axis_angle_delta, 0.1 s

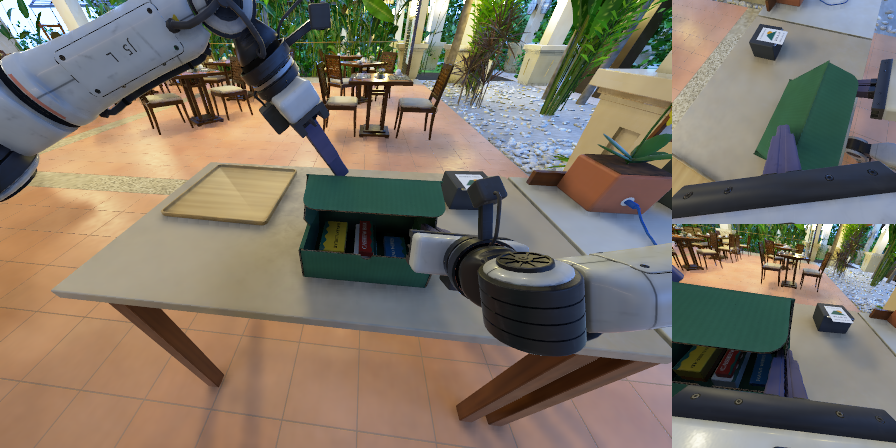R 497 -120 113, 87 2 -49, 2 -100 -1, 2. L 536 59 210, 28 -45 -85, -85 -53 1, 0. Base. Head 8 40. Camera 154 12 400, 76 11 -64, 14 -99 0

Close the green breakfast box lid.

right position: 0.0 0.0 0.0; rotation: 0.87 -0.20 0.44 0.1; gripper: 0.0
left position: -0.2 0.0 -0.2; rotation: 0.15 -0.63 0.76 0.4
